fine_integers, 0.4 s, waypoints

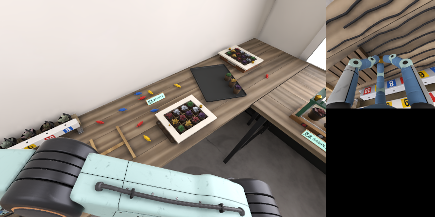R 358 558 48, 0 0 -100, 81 59 0, 9, tips 0 -12 146, 12 7 146, -10 6 146. Base. Camera 40 171 657, 53 -33 -78, -52 -85 0
35846,55771,4778,-14248,-27983,55,940,0,-1211,14587,1234,736,14621,-1020,556,14554,0,0,0

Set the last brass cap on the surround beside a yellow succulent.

35830,49483,9886,-14247,-27983,64,0,0,-398,14279,130,33,14019,-108,61,14049,-2,-19,0
